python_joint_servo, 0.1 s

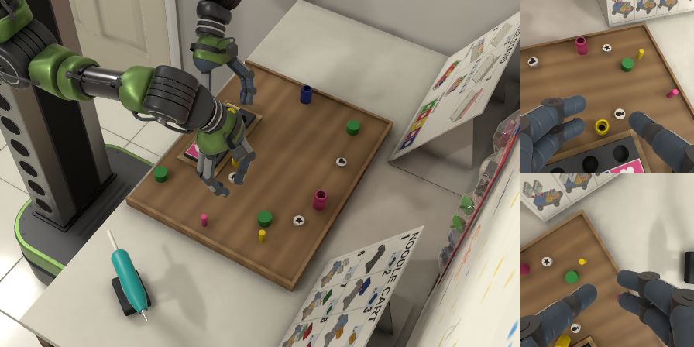R joints 1 8 101 30 -79 113, 590 -190 245, 23 -11 -97, -45 -89 0, 18, tips 0 -18 146, 12 17 147, -12 17 147. L joints -17 -12 109 47 -69 64, 479 11 209, 60 -24 -77, -38 -93 0, 39, tips 0 28 146, 12 -27 147, -12 -27 147. Torso joints 807. Base. Camera 962 -787 1201, -28 54 -80, 87 50 3
right.servo_j([0.014, 0.140, 1.770, 0.527, -1.382, 1.965])
right.gripper.move(0.018)
right.move_thumb(0.000, -0.018, 0.146)
right.move_index(0.012, 0.017, 0.147)
right.move_middle(-0.012, 0.017, 0.147)
left.servo_j([-0.299, -0.205, 1.906, 0.816, -1.208, 1.116])
left.gripper.move(0.039)
left.move_thumb(0.000, 0.028, 0.146)
left.move_index(0.012, -0.027, 0.147)
left.move_middle(-0.012, -0.027, 0.147)
torso.move(0.807)
base.move(0.000, 0.000, 0.000)

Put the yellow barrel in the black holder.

right.servo_j([0.014, 0.139, 1.769, 0.528, -1.380, 1.964])
left.servo_j([-0.299, -0.206, 1.901, 0.817, -1.205, 1.113])
left.move_thumb(0.000, 0.029, 0.146)
